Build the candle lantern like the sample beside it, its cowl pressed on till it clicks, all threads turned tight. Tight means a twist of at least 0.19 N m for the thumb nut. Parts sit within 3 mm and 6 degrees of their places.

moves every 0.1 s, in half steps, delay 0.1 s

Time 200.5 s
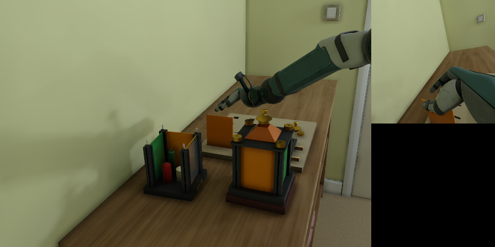C523 R524607524420554527532500595012t515528624i515566626m506543574e597540413

hold
hold
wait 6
R497500500
hold
R499500498
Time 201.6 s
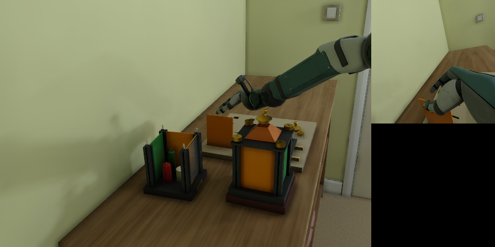C523 R525608524420554527533500594012t515528624i515566626m506543574e597541414

hold
hold
R500514500
R501526502
R503532500
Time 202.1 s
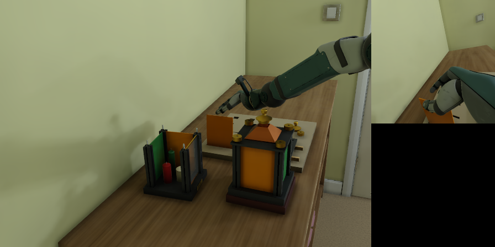C523 R525610524420554527533500595012t515528624i515566626m506543574e597543414

R502526499
R502524499
R500520500
hold
R500504500
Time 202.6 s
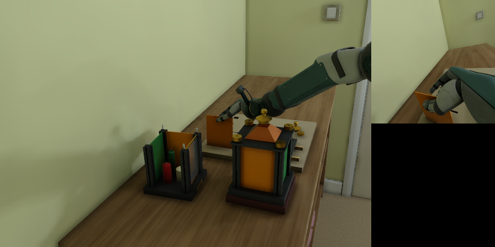C523 R525616524420554527533500594012t515528624i515566626m506543574e596547414

hold
Rt500505500i500494500
hold
Rt500505500i501494500
Rt500504500i501494500
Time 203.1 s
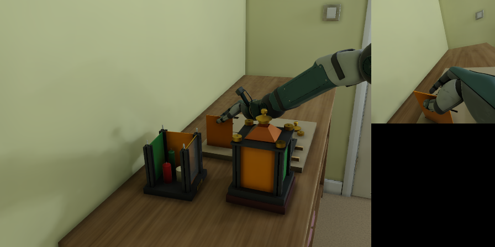C523 R525616524420554528533500594006t515531624i515561626m506543574e596547415

Rt500504500i501494500
Rt500504500i501494500
Rt500504500i501494500
Rt500504500i501495499
Rt500501499i500498499
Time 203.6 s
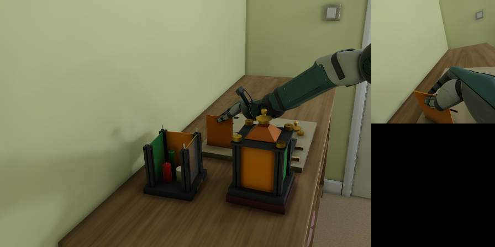C523 R525616524420554528533500594000t515536625i517554626m506544574e596547414

Rt500504498i500495498m500500499
Rt501508497i501492497m500500497
Rt501510497i502490496
Rm500500497
Ri501492497m500500497
Rm500500497
Rm500500497
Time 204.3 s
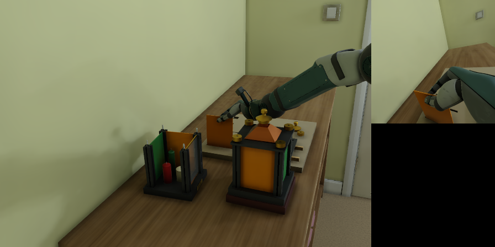C523 R525616524420554527533500594000t516537624i517551625m506544570e596547414

hold
Rm500500497
hold
R504500502
Rm500500497
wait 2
R501490502t500507498i500496499m500500498
R503478500
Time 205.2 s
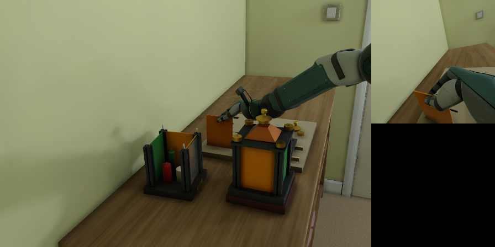C523 R525616524420554527533500594000t515537624i517550625m506546565e596547414

R503470500t501508497i501495498
R503466500t501507498i501495498m500499499
R500448500t501508498i501494498
R498434491t501508497i501493497
R495424466502496499500t502509497i502491497
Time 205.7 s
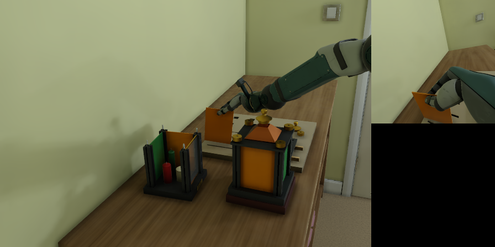C523 R525606524420554528533500594000t515538624i517552625m506545563e597537413

R487424440502494499500
R482428421500492500500t502510497
R479432413500492500500
R478436409500490500500
R475436408500490500500
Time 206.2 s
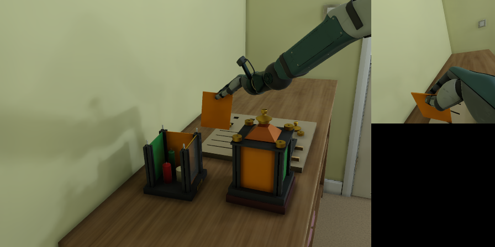C523 R522587506419554523527499596000t515538624i518551625m506545563e598512402

R475436408500490500500
R475436408499490498500
R476438410499490498500
R476440413500490500500
R480448425500490500500
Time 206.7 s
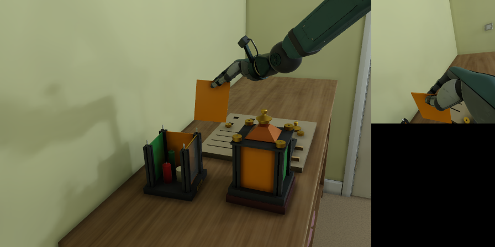C523 R517571483417554516519499598000t515538624i518551625m506545563e601495387

R483456438499492498500
R485468454497494500500
R488476464498496501500
R491482472500496500500
R493486478500496500500
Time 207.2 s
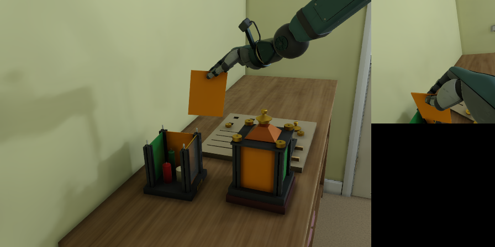C523 R514562470416554511513500599000t515538624i518551625m506545563e604488379

R495490486
hold
R499500498
Rt503509497
hold
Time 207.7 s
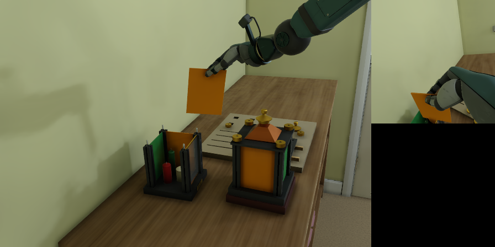C523 R513560467416554510512500599000t515538624i518551625m506545563e605487378

hold
R500490500
R500482500
hold
hold
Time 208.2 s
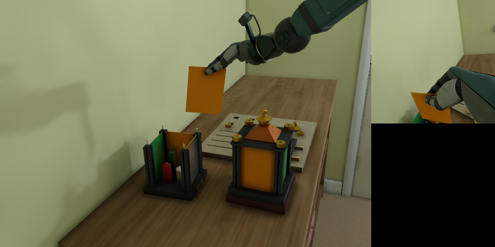C523 R513558467416554510512500599000t516538624i518551625m506545563e605486377

R500498500
hold
hold
hold
B500500501
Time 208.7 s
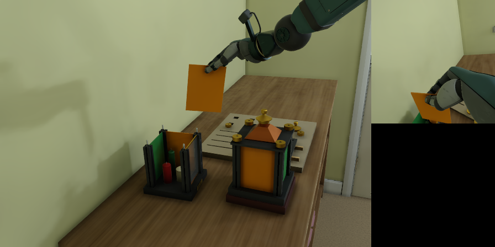C523 R513558467416554510512500599000t516538624i518551625m506545563e605486377

B505500506
B514500515
B526500523
B536501529
R498500497 B545501537
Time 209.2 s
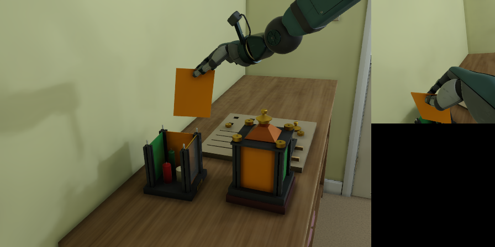C523 R499558453416554504505500600000t516538624i518551625m506545563e595486367

B552501545
B559502553
R498500497 B564502561
B567503566
B569503568
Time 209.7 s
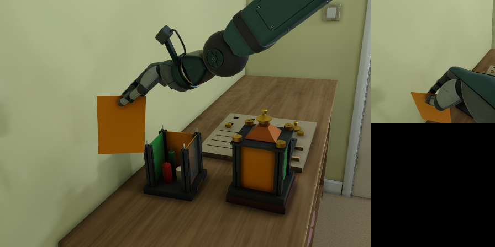C523 R458558400417554487484500599000t516538624i518551625m506545563e569486334

B568503569
B567503568
R502498499 B563503566
B559502561
B552502554
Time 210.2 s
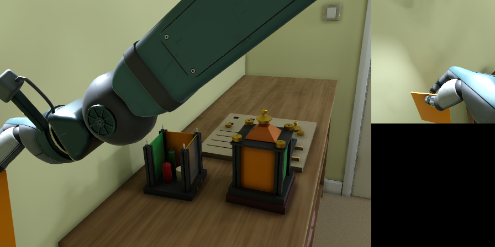C523 R425558327423554466460500592000t516538624i518551625m506545563e549486292

B544501548
R501498502 B534501538
B525500527
R502498503 B515500516
R501500504t503509497
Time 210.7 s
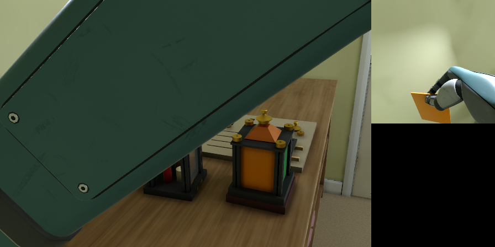C523 R415558285428554456448500585000t516538624i518551625m506545563e543486270

B500500497
B499500487
B499500477
R500500497 B500500469
R501498502 B500500460
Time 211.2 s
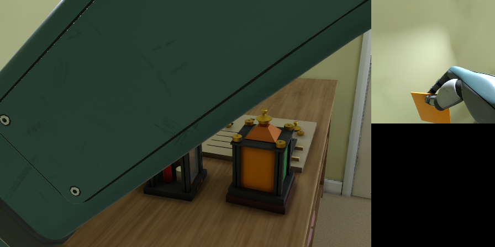C523 R415558292426554459452500588000t516538624i518551625m506545563e543487273

R502498503 B500500452
B500500444
R501500502 B500500438
B500500432
R500500500500500500500 B500500428
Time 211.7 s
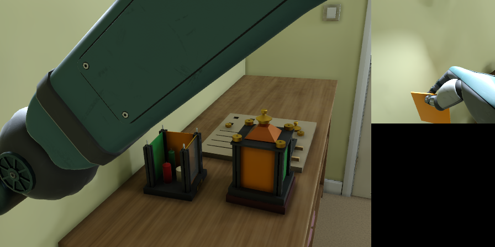C523 R422558328420554475470500595000t516538624i518551625m506545563e544486284

B500500423
R501498502 B500500419
B500500416
B500500415
B501500415
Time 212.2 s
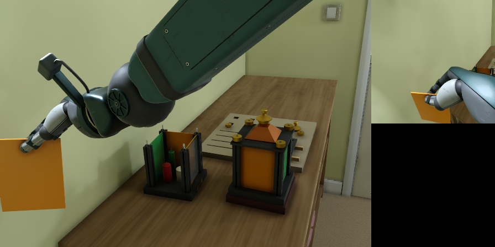C523 R445558376416554499499500600000t516538624i518551625m506545563e549486299

B501500415
R500500500 B500500416
B500500418
B500500422
B500500425
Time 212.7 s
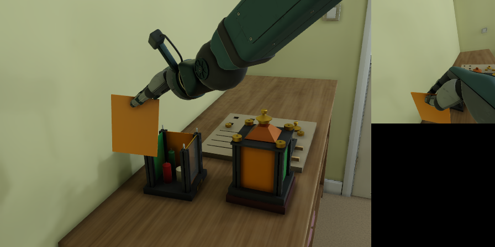C523 R482558417419554525529500596000t516538624i518551625m506545563e558486312

B500500430
R502500499 B500500436
B500500442
R499498498 B500500449
B500500457
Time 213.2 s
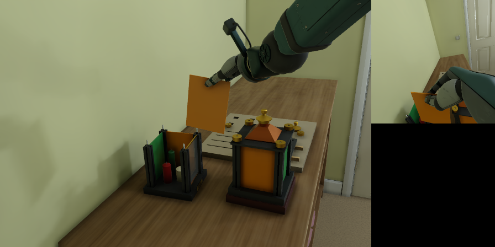C523 R519558440428554543551500586000t516538624i518551625m506545563e567486320

B500500465
R499500498 B500500473
B500500482
B500500491
R499500498
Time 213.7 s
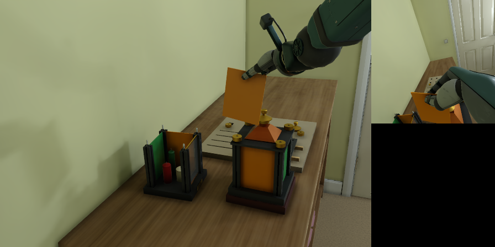C523 R536558447432554550560500580000t516538624i518551625m506545563e571486322

hold
hold
R500498500
hold
hold
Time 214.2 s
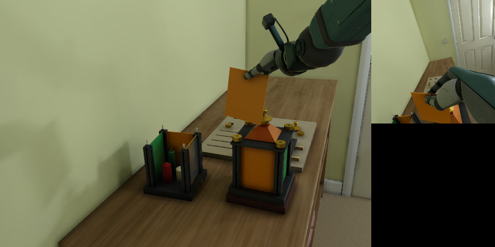C523 R536558447432554550560500580000t516538624i518551625m506545563e571486322

R497496500500500500500
R488482504500498500500
R472472509498496501500
R445486517496494501500
R419512526492490503500
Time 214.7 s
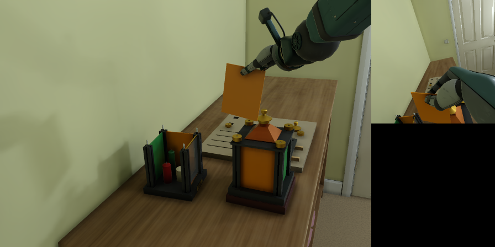C523 R532554448431554549558501581000t516538624i518551625m506545563e569487323

R406526532492490503500
R403528531492490503500
R405526530494490502500
R406526529494490502500
R409526529494492502500
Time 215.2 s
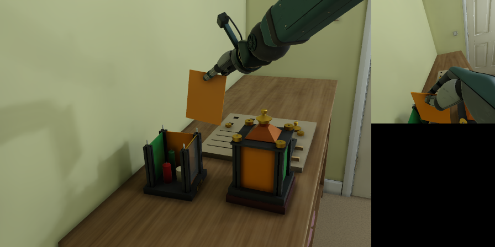C523 R507561455426556538550508586000t516538624i518551625m506545563e559499334

R417524526494492502500
R429520522494494502500
R442516516496496501500
R460516513498496501500
R473518508498498501500
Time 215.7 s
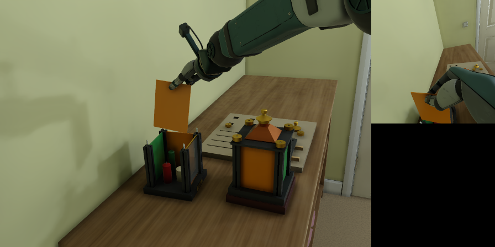C523 R488567461423557530545513588000t516538624i518551625m506545563e551512341

R485520504t504509497i501490496
R493520500
R497512500
R500504500
hold
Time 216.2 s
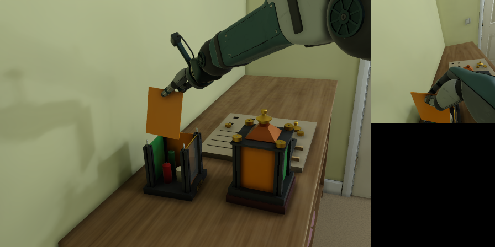C523 R485571462423557529544514589000t517538624i518551625m506545563e550515342

hold
hold
hold
hold
B501500505
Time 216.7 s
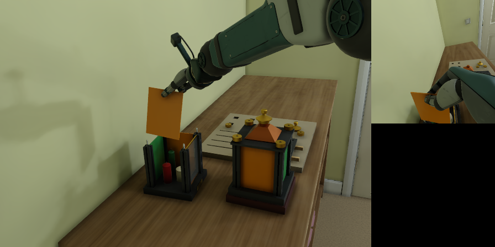C523 R485571462423557529544514589000t517538624i518551625m506545563e550515342

B502500518
B504500533
R496500498 B505500540
B504500532
B502500516
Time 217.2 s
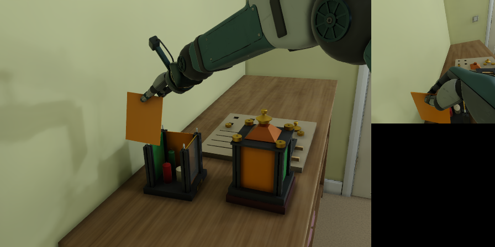C523 R466571451420557522536514592000t517538624i518551625m506545563e541515337

R506498501
hold
hold
hold
hold
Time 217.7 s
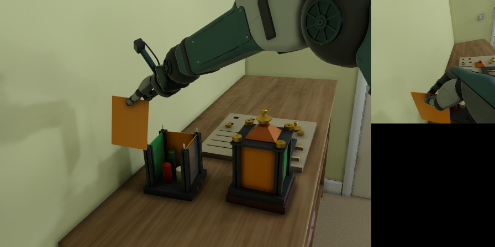C523 R464571449420557521534514593000t517538624i518551625m506545563e541515337

R521500511502502499500
R544502524502506499500
R561502534503508500500
R564504537504508499500
R558504534504508499500
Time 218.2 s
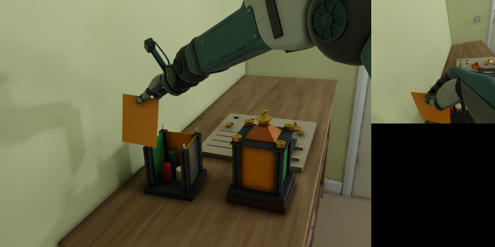C523 R474572454422557525539512591000t517538624i518551625m506545563e545515339

R549502528503506500500
R539502521502506499500
R531502517502504499500
R525500513502504499500
R520500510
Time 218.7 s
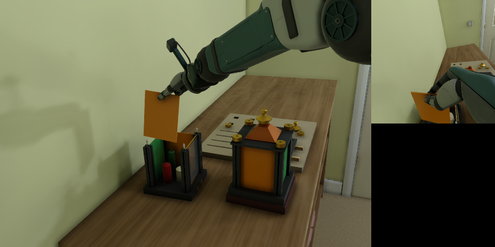C523 R484573461423556531543510590000t517538624i518551625m506545563e548516341

R512498506
hold
hold
hold
hold
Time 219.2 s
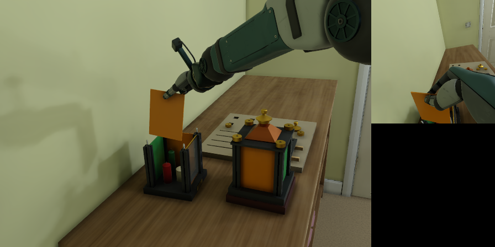C523 R486572462424557531544510589000t517538624i518551625m506545563e549516342

hold
R500500500
hold
hold
hold
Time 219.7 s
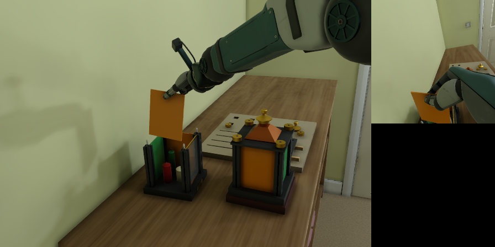C523 R486573462424557531544510589000t517538624i518551625m506545563e549516342

R496508498502498499500
R490520497t502509497
R492526499
R497522500
R500514500
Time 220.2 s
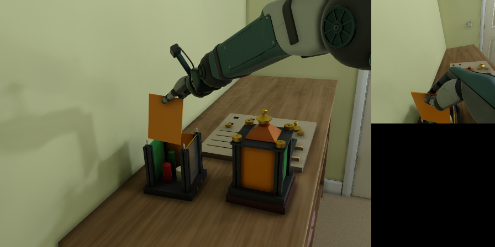C523 R485577462424557531543509590000t516538624i518551625m506545563e548518342

hold
hold
hold
hold
hold
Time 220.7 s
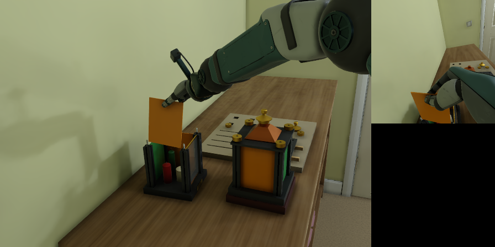C523 R485578462424557531543509590000t516538624i518551625m506545563e548519343

hold
hold
hold
R500504497
R500508497
